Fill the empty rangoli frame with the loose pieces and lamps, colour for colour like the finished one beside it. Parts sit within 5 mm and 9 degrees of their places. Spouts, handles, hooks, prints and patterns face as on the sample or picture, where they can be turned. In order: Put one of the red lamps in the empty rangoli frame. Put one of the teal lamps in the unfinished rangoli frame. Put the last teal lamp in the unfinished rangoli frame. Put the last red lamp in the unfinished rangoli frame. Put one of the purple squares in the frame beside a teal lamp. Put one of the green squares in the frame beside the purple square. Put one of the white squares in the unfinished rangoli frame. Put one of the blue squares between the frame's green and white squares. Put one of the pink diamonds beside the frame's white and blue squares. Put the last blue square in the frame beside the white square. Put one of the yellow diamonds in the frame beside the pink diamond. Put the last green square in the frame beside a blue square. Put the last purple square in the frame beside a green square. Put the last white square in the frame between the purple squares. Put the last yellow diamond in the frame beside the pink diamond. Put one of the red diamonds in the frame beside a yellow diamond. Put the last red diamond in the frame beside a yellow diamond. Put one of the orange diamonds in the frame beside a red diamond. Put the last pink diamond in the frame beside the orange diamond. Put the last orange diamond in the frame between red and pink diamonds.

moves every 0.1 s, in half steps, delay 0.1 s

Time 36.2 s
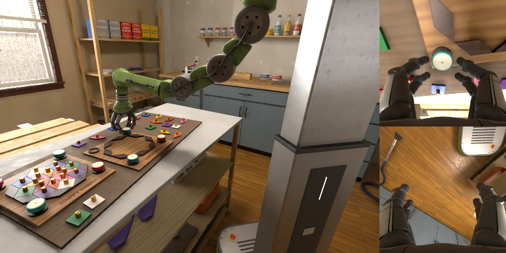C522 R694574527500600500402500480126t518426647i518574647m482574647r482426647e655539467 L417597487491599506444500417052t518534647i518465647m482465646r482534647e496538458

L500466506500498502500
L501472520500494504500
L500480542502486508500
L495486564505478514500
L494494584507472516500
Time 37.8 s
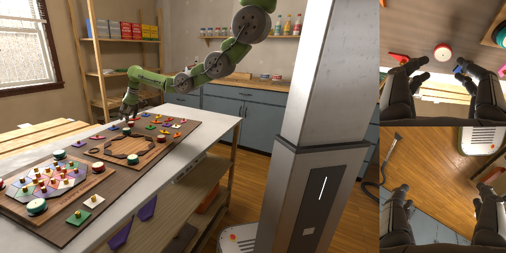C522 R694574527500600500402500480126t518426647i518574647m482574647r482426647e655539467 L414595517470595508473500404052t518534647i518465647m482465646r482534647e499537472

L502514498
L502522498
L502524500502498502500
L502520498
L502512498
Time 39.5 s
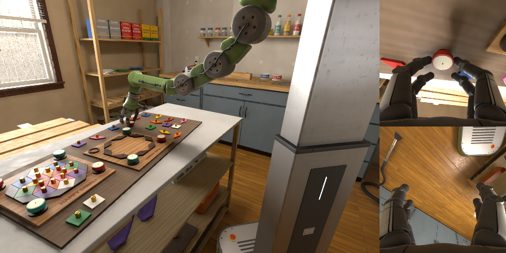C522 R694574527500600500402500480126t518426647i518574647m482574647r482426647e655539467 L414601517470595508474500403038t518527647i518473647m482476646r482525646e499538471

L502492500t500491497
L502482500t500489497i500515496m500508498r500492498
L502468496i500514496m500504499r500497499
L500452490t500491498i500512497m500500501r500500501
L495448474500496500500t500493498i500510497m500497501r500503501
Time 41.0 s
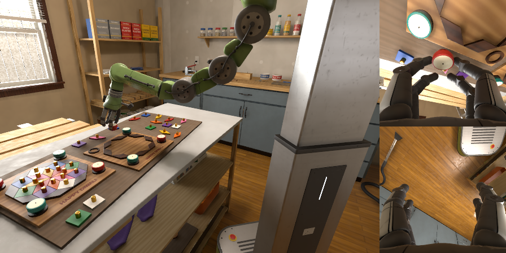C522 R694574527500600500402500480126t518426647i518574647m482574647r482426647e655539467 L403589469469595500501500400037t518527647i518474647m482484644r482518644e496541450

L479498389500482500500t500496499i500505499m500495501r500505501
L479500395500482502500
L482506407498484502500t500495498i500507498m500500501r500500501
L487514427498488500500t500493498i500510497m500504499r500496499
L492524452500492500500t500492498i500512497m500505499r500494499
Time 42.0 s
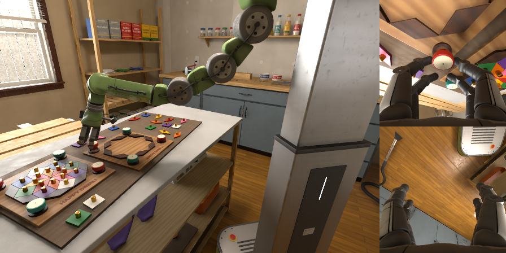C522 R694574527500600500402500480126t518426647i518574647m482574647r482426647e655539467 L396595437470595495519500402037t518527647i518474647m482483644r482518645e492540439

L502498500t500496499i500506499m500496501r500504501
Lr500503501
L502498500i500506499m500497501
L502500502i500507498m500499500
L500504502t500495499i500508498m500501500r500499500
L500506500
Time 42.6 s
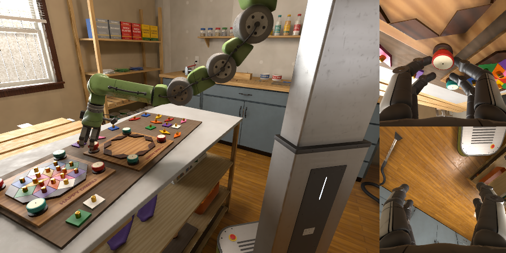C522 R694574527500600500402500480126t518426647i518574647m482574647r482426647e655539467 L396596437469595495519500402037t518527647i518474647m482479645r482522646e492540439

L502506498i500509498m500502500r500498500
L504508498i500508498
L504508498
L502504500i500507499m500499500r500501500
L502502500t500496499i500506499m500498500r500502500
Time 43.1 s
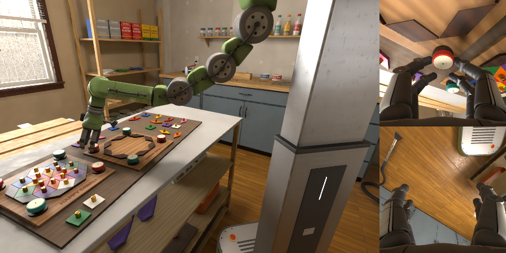C522 R694574527500600500402500480126t518426647i518574647m482574647r482426647e655539467 L396599437469595494519500402037t518527647i518474647m482481645r482520646e492540439

Lt500497499i500505499m500497500r500503500
Lr500503500
Lt500496499i500506498m500499500r500501500
Lt500493498i500510497m500504499r500496499
L502498498t500491497i500513496m500507498r500492498
Lt500493499i500510498m500505499r500494499
Lt500498500i500503500m500499501r500501501
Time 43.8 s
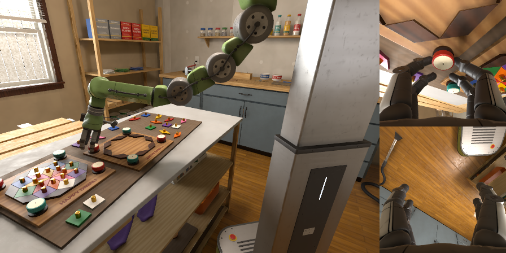C522 R694574527500600500402500480126t518426647i518574647m482574647r482426647e655539467 L396599437470595495519500402036t518527647i518474646m482482644r482518645e492540439

Lt500501500i500499500m500494501r500506501
Lt500502500i500498500m500494501r500507501
Lt500502500i500498500m500494501r500506501
Lt500503500i500498500m500496500r500505500
Lt500506500i500495500m500492500r500508500
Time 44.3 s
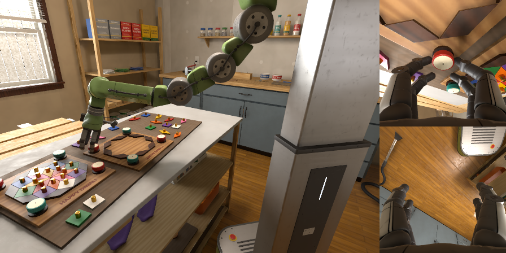C522 R694574527500600500402500480126t518426647i518574647m482574647r482426647e655539467 L396599437470595495519500402042t518530647i518471647m482476646r482525646e492540439

Li500494500m500491501r500508501
Lm500492501r500507501
Lm500495501
hold
L502492500
L502484500m500499500
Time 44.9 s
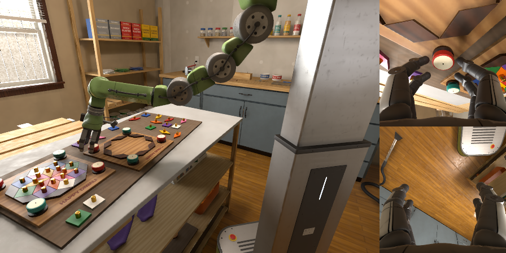C522 R694574527500600500402500480126t518426647i518574647m482574647r482426647e655539467 L396599437469595495519500402052t518535647i518466647m482466647r482534647e492540439

L500474500
L494466504500500504500
L475466519498504510500
L454474536499510518500
L428486555497514528500
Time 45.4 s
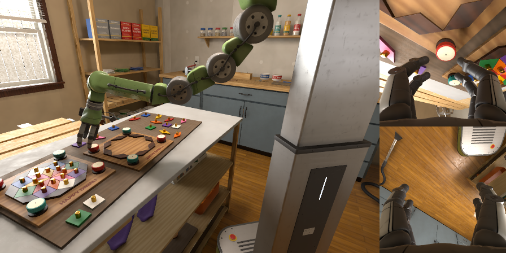C522 R694574527500600500402500480126t518426647i518574647m482574647r482426647e655539467 L390591441463593495515501401053t518535647i518466647m482466647r482534647e490538441

L413498566496516534500
L423506562495514532500
L442510547497510524500
L469510525499506516500
L488506509
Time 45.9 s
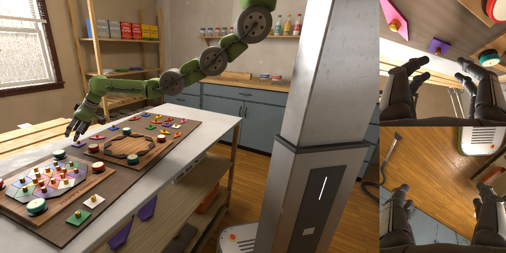C522 R693574528500600500402500480126t518426647i518574647m482574647r482426647e655539467 L371593455442582497505500400053t518535647i518466647m482466647r482534647e484531447

hold
hold
hold
L502498500
hold
hold
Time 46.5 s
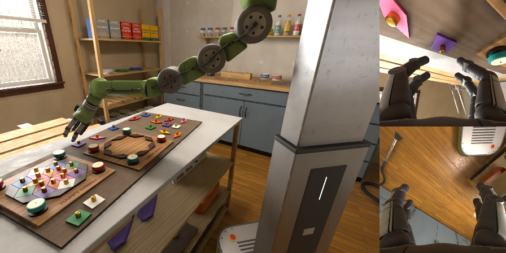C522 R694574527500600500402500480126t518426647i518574647m482574647r482426647e655539467 L371594455441581497504500400053t518535647i518466647m482466647r482534647e484530447

L502500498t500494500i500506500m500506500r500494500
L502502498t500488500i500511500m500511500r500489500
L502504500t500487500i500512500m500512500r500488500
L504504500500502502500t500494500i500505500m500505500r500495500
L504508500t500495498i500507498m500507498r500493498
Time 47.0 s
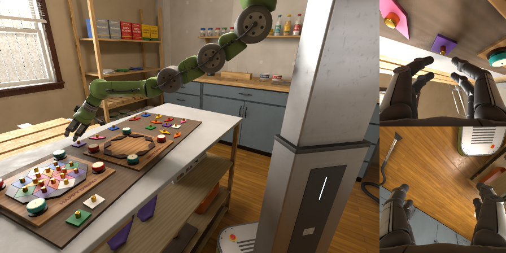C522 R694574527500600500402500480126t518426647i518574647m482574647r482426647e655539467 L371595456441581498504500400029t518522647i518476647m482476647r482523647e484530447

L504514498t500497500i500503500m500502500r500498500
L502516498t500498500i500502500m500502500r500498500
L502516498t500496499i500505499m500505499r500495499
L502510498t501500500i500500501m500500501r500500501
L504508498t500497499i500505499m500504499r500496499
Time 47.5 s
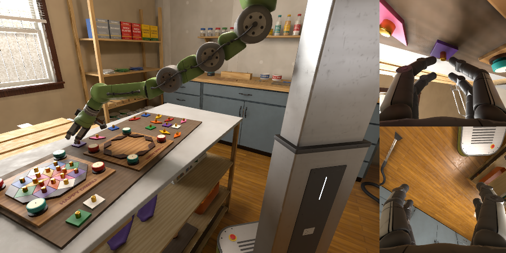C522 R694574527500600500402500480126t518426647i518574647m482574647r482426647e655539467 L371599456441581498503500400020t518518646i518481646m482481646r482518646e483529448

L502502500t500501501i500500501m500500501r500500501
Lt500498500i500504499m500504499r500496499
Lt500501501i500499501m500500501r500501501
Li500499500
Lt500498500i500502500m500501500r500498500
Lt500495500i500505500m500505500r500495500
Lt500495500
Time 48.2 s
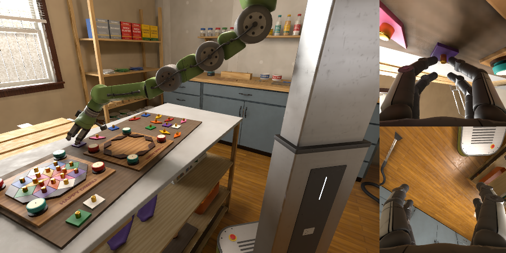C522 R694574527500600500402500480126t518426647i518574647m482574647r482426647e655539467 L371600456441581498503500400013t518515647i518485647m482485647r482515647e482529448

Lt500495500i500505500m500505500r500495500
Lt500495500i500505500m500505500r500495500
Lt500500499i500501500m500505500r500495500
Lt500501499i500500499m500505500r500495500
Li500500499m500505500r500495500
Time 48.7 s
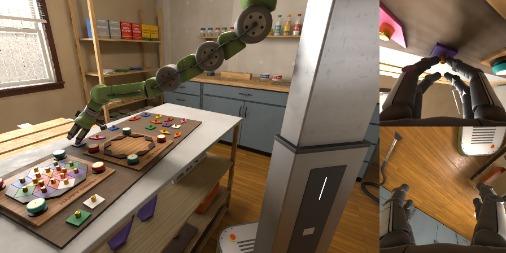C522 R694574527500600500402500480126t518426647i518574647m482574647r482426647e655539467 L371600456441581498503500400011t518514647i518486647m482492647r482508647e482529448

Lt500499499i500502499m500501499r500499499
Lt500495498i500508497m500505497r500495497
Lt500492497i500513495m500509495r500491495
Lt500490496i500514494m500512494r500488494
L502496498t500491497i500513495m500511495r500489495
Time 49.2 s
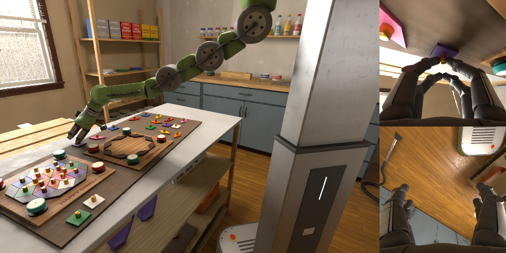C522 R694574527500600500402500480126t518426647i518574647m482574647r482426647e655539467 L371600456441581498503500400008t518513646i518489646m482494645r482506645e482529448

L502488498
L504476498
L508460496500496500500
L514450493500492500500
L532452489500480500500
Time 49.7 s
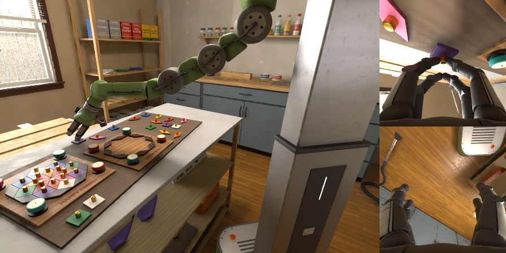C522 R694574527500600500402500480126t518426647i518574647m482574647r482426647e655539467 L373591455441581495508500400008t518512646i518488646m482494645r482506645e485533447

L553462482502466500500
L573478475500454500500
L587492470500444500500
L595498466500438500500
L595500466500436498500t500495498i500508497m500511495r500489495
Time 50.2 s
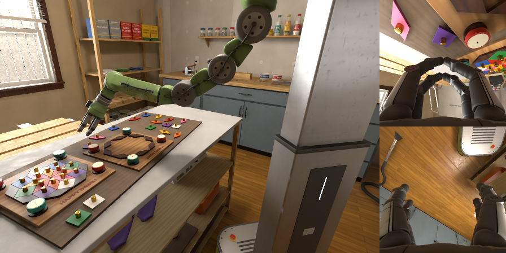C522 R694574527500600500402500480126t518426647i518574647m482574647r482426647e655539467 L392588448447581473547501412000t518508644i518495644m482494645r482506645e500546449

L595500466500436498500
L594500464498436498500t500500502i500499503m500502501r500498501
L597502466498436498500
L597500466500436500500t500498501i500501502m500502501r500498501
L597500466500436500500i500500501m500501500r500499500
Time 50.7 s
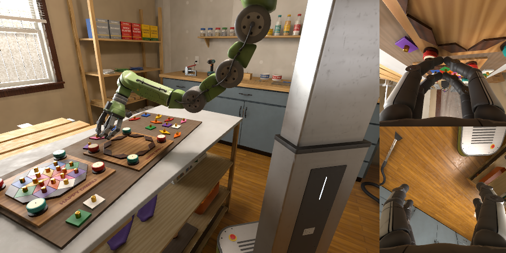C522 R694574528500600500402500480126t518426647i518574647m482574647r482426647e655539467 L417588438471581449587501452000t518508647i518494647m482493647r482507647e509551450

L585500470498444498500t500496498i500506497m500507497r500493497
L547500484498468498500t500492496i500512494m500513494r500487494
L516500493500488498500t500494497i500510495m500511495r500489495
Lt500497499i500505498m500507497r500493497
Lm500506497r500494497
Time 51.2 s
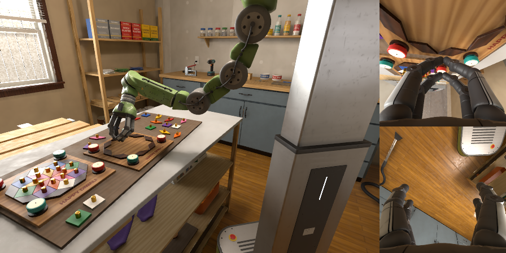C522 R694574527500600500402500480126t518426647i518574647m482574647r482426647e655539467 L429588434485581443597501476000t518507646i518495646m482494647r482506647e511552450

L500498498500502500500t500498499i500504498m500505497
L494498500502506498500t500501499i500500499m500501498r500499498
L486498503506512496500t500507500i500492500m500493500r500508500
L468498507508526492500t500511500i500487500m500488500r500513500
L451500512511538487500i500488501m500488501
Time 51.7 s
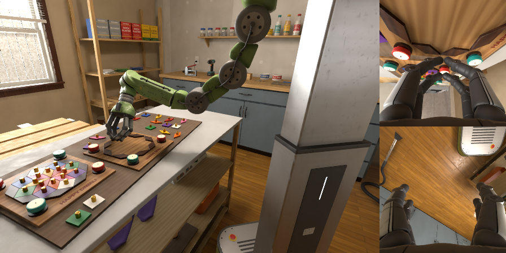C522 R694574527500600500402500480126t518426647i518574647m482574647r482426647e655539467 L425588435482583448594498466009t518514646i518489646m482488646r482512646e509551450

L437500517513550485500m500492500
L429502521513558485500m500497500
L429502523514560489500
L429502523514562491500
L429502523512564495500
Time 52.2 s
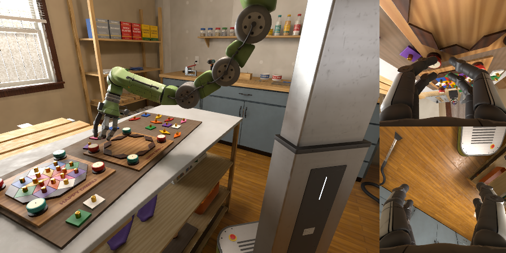C522 R694574527500600500402500480126t518426647i518574647m482574647r482426647e655539467 L406589442472591469564494424021t518519646i518482647m482481646r482519646e498544448

L429502525510564500500
L433506525508562502500
L439508523506558504500
L453512518504546506500
L467514514502532508500
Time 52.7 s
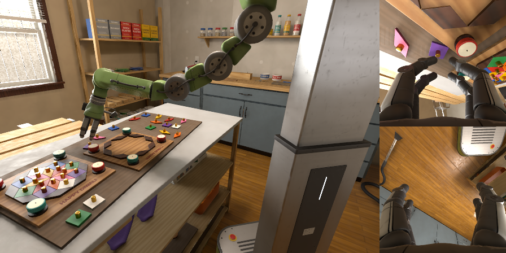C522 R693574527500600500402500480126t518426647i518574647m482574647r482426647e655539467 L388592449462592492518499402021t518519646i518482647m482481646r482519647e489536446

L484514507502520506500
L496508502
hold
hold
L502506500
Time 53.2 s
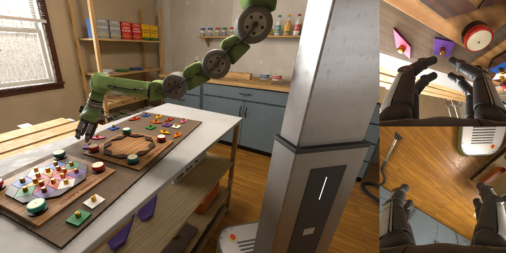C522 R694574527500600500402500480126t518426647i518574647m482574647r482426647e655539467 L386594450459591496509500400021t518519646i518482647m482481646r482519647e488535445

L500514500
L500520500500502500500
L502524498
L504520498
L504512498
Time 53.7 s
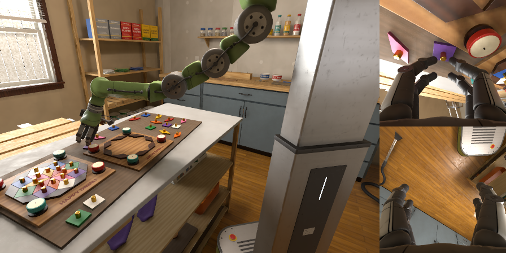C522 R694574527500600500402500480126t518426647i518574647m482574647r482426647e655539467 L385600451460591497508500400021t518519646i518482647m482481646r482519647e487535445

hold
L502500500
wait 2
Lt500498500i500503500m500502500r500497500
Lt500496500i500505500m500505500r500495500
Lt500496500i500506500
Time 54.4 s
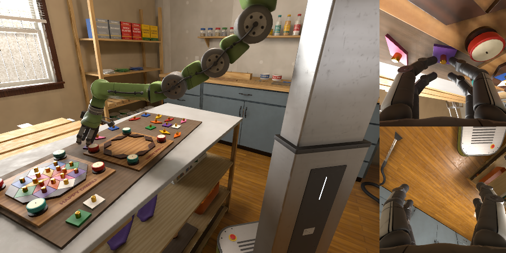C522 R694574527500600500402500480126t518426647i518574647m482574647r482426647e655539467 L385601451460591497508500400017t518517646i518484647m482483647r482517647e487535445

Lt500496500i500506500m500505500r500495500
Lt500496500i500506500m500505500r500495500
Lt500496500i500506500m500505500r500495500
Lt500501500i500501499m500505500r500495500
Lm500505500r500495500
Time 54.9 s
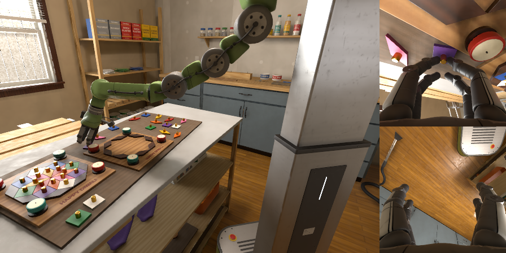C522 R694574527500600500402500480126t518426647i518574647m482574647r482426647e655539467 L385600451460591497508500400010t518514647i518488648m482490647r482510647e487535445

Lm500505500r500495500
L502498498t500498499i500503499m500501499r500499499
Lt500494498i500508497m500505497r500495497
Lt500491497i500513495m500510495r500490495
L502496498
L502488498i500513495
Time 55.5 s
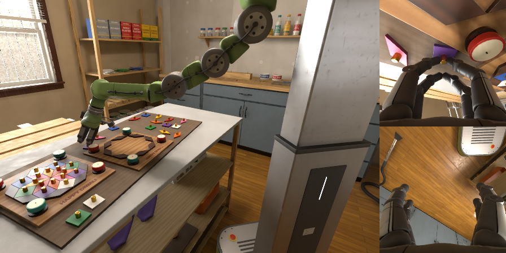C522 R694574527500600500402500480126t518426647i518574647m482574647r482426647e655539467 L385601451460591497508500400008t518514646i518489646m482494646r482506646e487535445

L502476498t500492497m500509496r500491496
L502460498
L506450498500498500500m500510495r500490495
L512452495500494500500
L522462493500488500500t500491496i500514494m500511495r500489495
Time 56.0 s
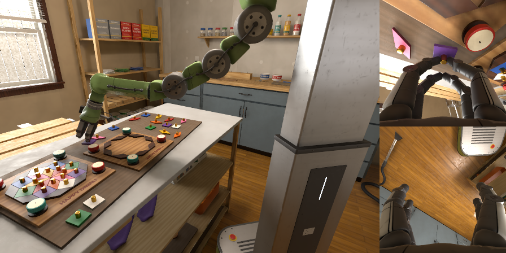C522 R694574527500600500402500480126t518426647i518574647m482574647r482426647e655539467 L386591450459591496510500400008t518514646i518490646m482494645r482506645e489536445

L537478486500476500500
L555492477500464500500
L571498471500452500500
L581500468500446500500
L585500468500444498500
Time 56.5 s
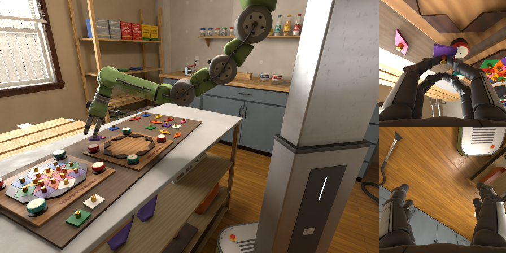C522 R694574527500600500402500480126t518426647i518574647m482574647r482426647e655539467 L399588445462591484539500408007t518513646i518490646m482494645r482506645e500546445

L585500468500444498500
L583500468500444498500
L585500468500444498500
L585500468500444498500
L585502468498444498500
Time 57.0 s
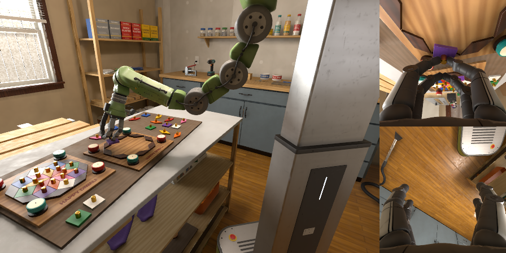C522 R694574527500600500402500480126t518426647i518574647m482574647r482426647e655539467 L422588437474591469579501438007t518513646i518490646m482494645r482506645e512552445

L577506470498448498500
L567512475500456498500
L547520482500468498500
L530528489500480498500
L514526493
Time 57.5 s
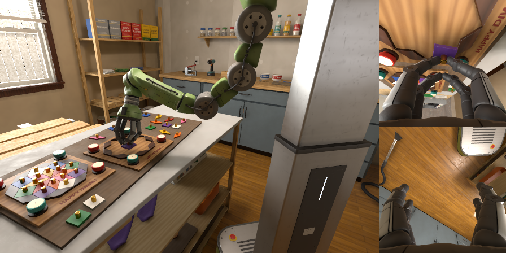C522 R694574527500600500402500480126t518426647i518574647m482574647r482426647e655539467 L439593430489592461596500474007t518513646i518490646m482494645r482506645e519556444

L504516496
L502508498500498500500
hold
hold
hold
